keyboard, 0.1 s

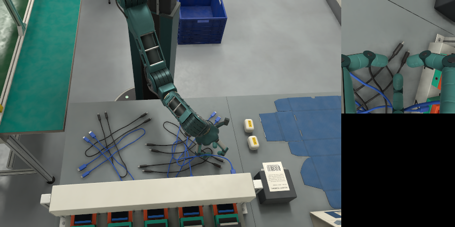R 227 1038 454, 42 85 -32, -19 -27 -95, 34, tips 0 -27 137, 21 12 137, -21 12 137. Base. Camera 1086, 4 85 52, 100 -4 0

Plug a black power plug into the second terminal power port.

> d3 s2 q1 x9 thumb 0 2 0 index -1 -1 0 middle 1 0 0
